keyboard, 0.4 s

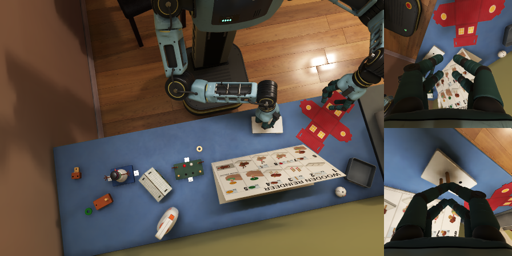R 312 1061 221, 26 93 -25, 75 -4 66, 0, tips 18 -4 130, 19 7 131, -19 6 131, -19 -6 131. L 493 901 263, -18 96 -20, 68 -3 -74, 17, tips 18 17 131, 19 -16 131, -19 -17 131, -19 16 131. Base. Camera 1869, 0 98 18, 100 0 0

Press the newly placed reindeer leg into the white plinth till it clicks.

R> r7 s1 thumb 1 0 0 ring 0 1 0 L> x1
